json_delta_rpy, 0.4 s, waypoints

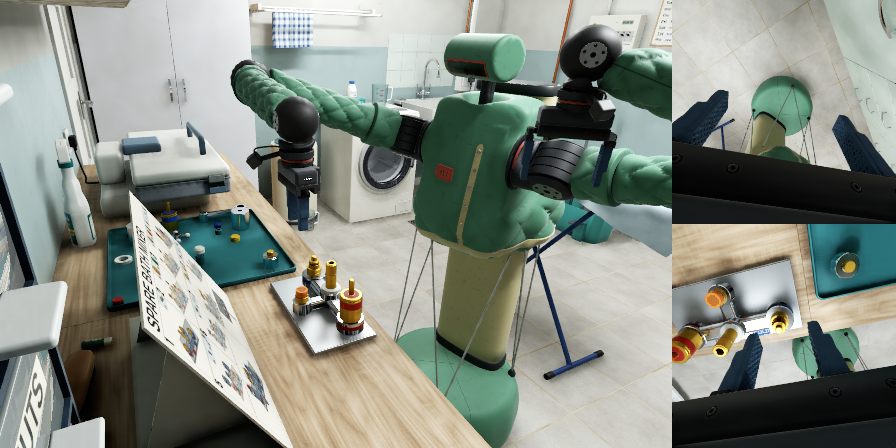R 720 -29 1025, 0 0 -100, -29 -96 0, 49. L 416 361 1157, -1 0 -100, 50 -86 0, 110. Base. Camera 1227 622 1384, -63 -66 -41, -73 68 2

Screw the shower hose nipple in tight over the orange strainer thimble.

{"right": {"position": {"x": -0.6, "y": -97.8, "z": -56.5}, "rotation": {"roll": -0.3, "pitch": 0.2, "yaw": 0.0}}, "left": {"position": {"x": -0.1, "y": 0.2, "z": 0.0}, "rotation": {"roll": 0.1, "pitch": 0.0, "yaw": 0.0}}, "base": {"forward": -0.1, "left": 0.0, "turn_left": 0.0}}
